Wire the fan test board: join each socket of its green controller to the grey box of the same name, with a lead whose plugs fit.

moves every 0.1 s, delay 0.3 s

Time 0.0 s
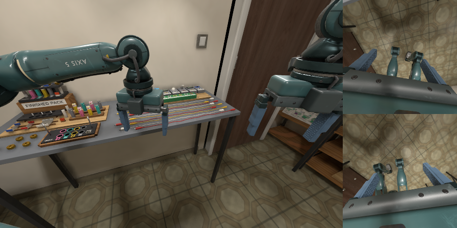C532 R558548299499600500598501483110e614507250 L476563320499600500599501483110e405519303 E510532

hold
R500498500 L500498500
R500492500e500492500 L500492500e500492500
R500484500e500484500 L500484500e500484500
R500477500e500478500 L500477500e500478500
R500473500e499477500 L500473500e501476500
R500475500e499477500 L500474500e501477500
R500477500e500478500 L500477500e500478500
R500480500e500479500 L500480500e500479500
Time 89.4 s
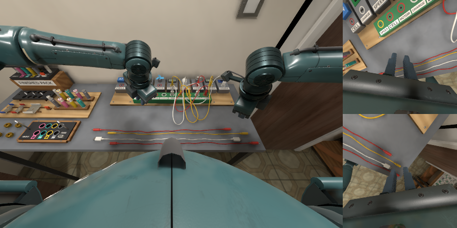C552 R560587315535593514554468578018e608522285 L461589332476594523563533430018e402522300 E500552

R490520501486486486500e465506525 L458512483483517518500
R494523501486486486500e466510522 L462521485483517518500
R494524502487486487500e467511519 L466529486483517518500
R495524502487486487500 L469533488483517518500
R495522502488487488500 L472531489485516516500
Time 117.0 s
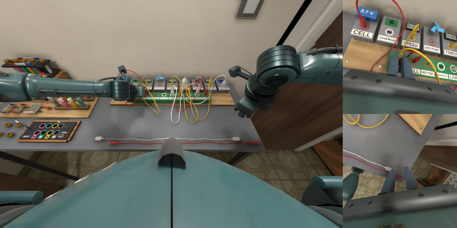C552 R562584315524594523568466565023e617523275 L455605365502569573600499497009e391541295 E500552

hold
L500516498
L500506499
L500496500
L500491500e499488500
L501488500
L504488501
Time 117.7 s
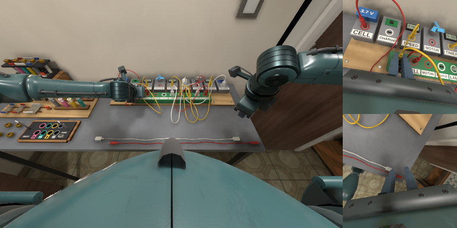C552 R562584314524594523568467565023e618523274 L455605364502570572600499497009e391540294 E500552

L507489501
L510497501
L509501501
L506501499
L501500496
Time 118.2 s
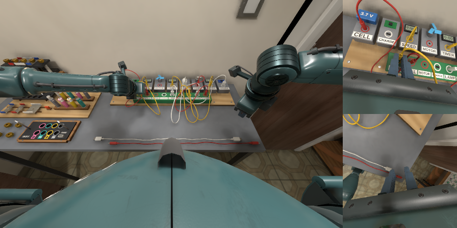C552 R562584315524594523568467565023e618523274 L457602364503571570600499497008e392537296 E500552

L496500497
L492500500
L491499502
L492499501
hold
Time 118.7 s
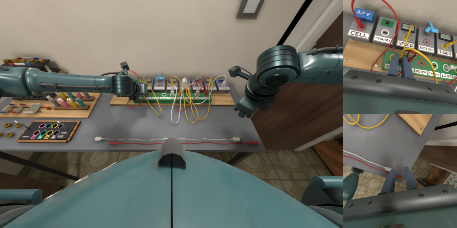C552 R562584314524594523568467565023e618523274 L458602363503571570600499497008e392538295 E500552

L498500500
hold
hold
L500502500
L500504500
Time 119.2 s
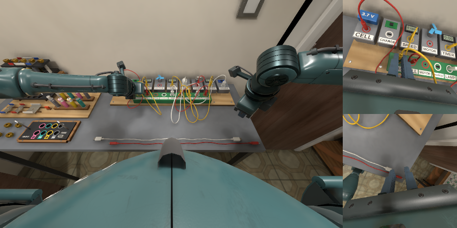C552 R562584314524594523568467565023e618523274 L455602364503571570600499497008e390537294 E500552

L500507500
L500509499
L500511499
L500514498
L500516498
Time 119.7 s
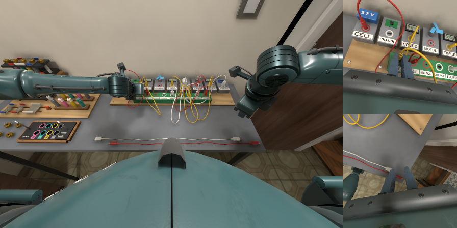C552 R562584315524594523568467565023e618523274 L455604364503571571600499497008e390539294 E500552

L500518498e503505502
L500518498
L500516498
hold
hold
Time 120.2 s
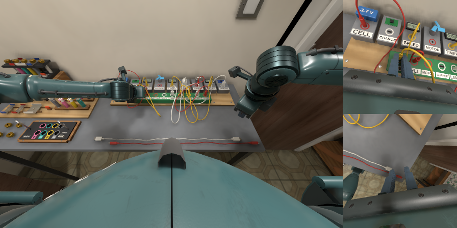C552 R562585315524594523568467565023e617523275 L455607364502569573600499497008e391541295 E500552

L500511499
L500507499
L500503500
L500500500497500500510
L500499500
R500500500
hold
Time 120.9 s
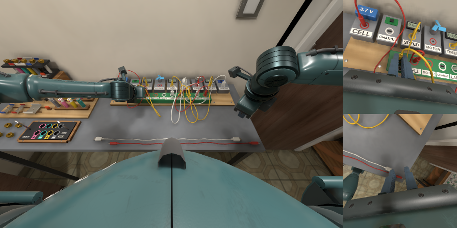C552 R562585314524594523568467565023e618523274 L455606364502570571600499497008e391540295 E500552

hold
L500496497
L500490494
L500482489
Re500501500 L499475485500500500505e492485493
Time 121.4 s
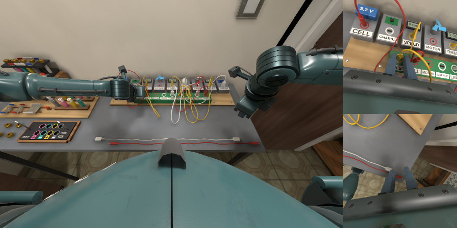C552 R562585314524594523568467565023e618523274 L455606363502571570600499497018e391540294 E500552

L499472481498502501500
L498473479496504504500
L497477477491508509500
L493482475487513514500
L489490472484516516500
